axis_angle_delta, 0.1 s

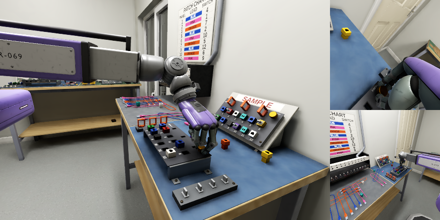R 683 -135 61, 0 0 -100, 41 -91 0, 13, tips 16 34 121, 24 61 123, 7 62 122, -8 30 75, -17 31 67. Base. Camera 488 -483 285, 23 93 -29, 97 -24 2

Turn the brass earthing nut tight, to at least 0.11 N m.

position: 0.0 0.1 0.0; rotation: 0.01 0.00 -1.00 16.5; gripper: 0.0; thumb: 0.4 3.3 -1.8; index: -0.3 -1.9 -0.7; middle: -0.2 -1.9 -1.0; ring: 0.0 -0.1 -0.4; little: 0.1 -0.1 -0.4
base: 0.0 0.0 0.0
